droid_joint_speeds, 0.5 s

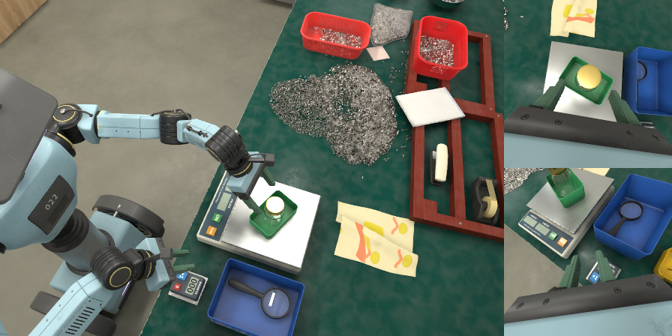R joints 102 33 -82 102 -97 64 30, 520 -23 152, 48 48 -74, 70 -71 0, 30. L joints 88 20 -44 65 49 -99 23, 655 202 188, 54 -4 -84, -9 -100 -1, 82. Torso joints 40. Camera 747 -222 1053, -15 49 -86, 94 33 2

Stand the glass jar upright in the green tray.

[0.00, 0.00, 0.00, 0.00, 0.00, 0.00, 0.00, 0.73, 0.09, 0.31, -0.10, 0.60, 0.37, -0.26, 0.37, 0.26, -0.001]
